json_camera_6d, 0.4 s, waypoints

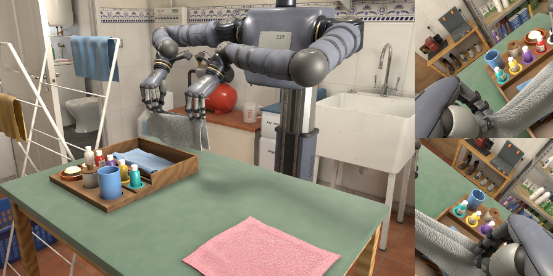R -170 -105 1228, 9 96 25, -57 25 -78, 0, tips 16 40 124, 21 54 126, 4 56 126, -12 50 119, -28 49 110. L -40 -70 1122, -7 92 38, 73 -21 65, 1, tips 17 -40 124, 21 -56 127, 5 -55 126, -13 -47 122, -28 -49 109. Base. Camera 507, -1 -95 -32
{"right": {"position": [-0.170, -0.105, 1.228], "rotation": [0.818, 0.071, -0.571, -0.568, 0.254, -0.783], "gripper": 0.000, "thumb": [0.016, 0.040, 0.124], "index": [0.021, 0.054, 0.126], "middle": [0.004, 0.056, 0.126], "ring": [-0.012, 0.050, 0.119], "little": [-0.028, 0.049, 0.110]}, "left": {"position": [-0.040, -0.070, 1.122], "rotation": [-0.684, -0.325, 0.653, 0.726, -0.212, 0.654], "gripper": 0.001, "thumb": [0.017, -0.040, 0.124], "index": [0.021, -0.056, 0.127], "middle": [0.005, -0.055, 0.126], "ring": [-0.013, -0.047, 0.122], "little": [-0.028, -0.049, 0.109]}, "base": [0.000, 0.000, 0.000]}

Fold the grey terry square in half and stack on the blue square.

{"right": {"position": [-0.218, -0.117, 1.264], "rotation": [0.809, 0.076, -0.583, -0.582, 0.251, -0.774], "gripper": 0.000, "thumb": [0.020, 0.073, 0.106], "index": [0.019, 0.031, 0.115], "middle": [0.005, 0.044, 0.120], "ring": [-0.012, 0.050, 0.119], "little": [-0.028, 0.049, 0.110]}, "left": {"position": [-0.088, -0.082, 1.158], "rotation": [-0.696, -0.326, 0.640, 0.714, -0.211, 0.668], "gripper": 0.000, "thumb": [0.020, -0.075, 0.105], "index": [0.019, -0.033, 0.115], "middle": [0.005, -0.044, 0.120], "ring": [-0.013, -0.047, 0.122], "little": [-0.028, -0.049, 0.109]}, "base": [0.000, 0.000, 0.000]}
